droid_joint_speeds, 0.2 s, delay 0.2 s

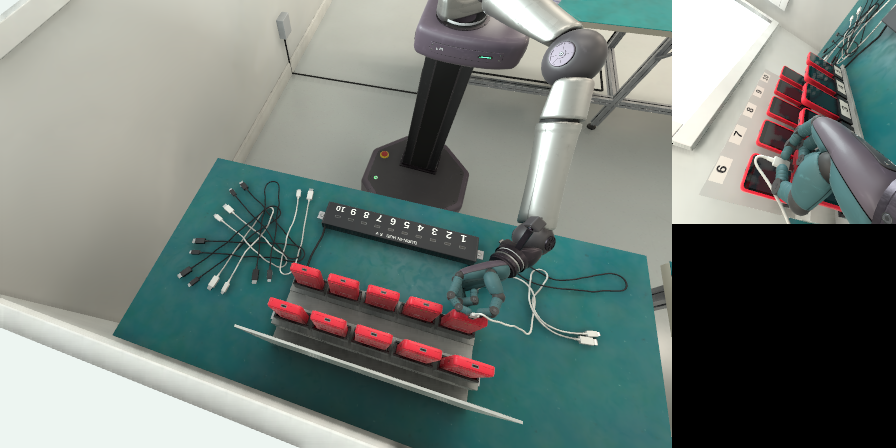R joints -40 91 -30 45 97 -56 61, 811 186 155, 99 8 13, 10 -98 -16, 2, tips 18 34 107, 19 56 110, 7 45 63, -10 43 56, -22 42 51. Torso joints 748. Base. Camera 985 17 754, -41 -21 -89, -35 93 -6

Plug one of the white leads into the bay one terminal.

[0.01, 0.03, 0.00, -0.03, 0.00, 0.00, 0.00, 1.00, 0.000, 0.000, 0.000, 0.000, 0.000, 0.000, 0.000, 0.000, 0.000, 0.000, 0.000, 0.000, 0.000, 0.000, 0.000, 0.000, 0.000, 0.000, 0.00]
